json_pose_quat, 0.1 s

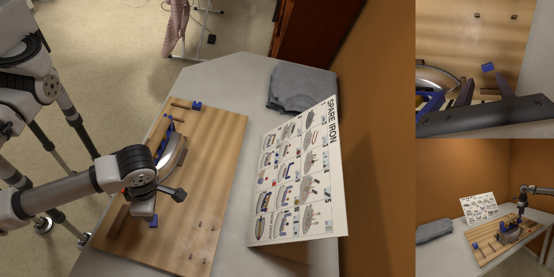R 620 -166 106, 0 1 -100, 26 -97 -1, 47. Base. Camera 786 -374 752, -10 59 -80, 96 27 7
{"arm": {"position": [0.620, -0.166, 0.106], "rotation": [0.003, -0.991, -0.131, -0.002], "gripper": 0.047}, "base": [0.000, 0.000, 0.000]}

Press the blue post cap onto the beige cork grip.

{"arm": {"position": [0.623, -0.176, 0.084], "rotation": [0.001, -0.984, -0.181, -0.003]}}
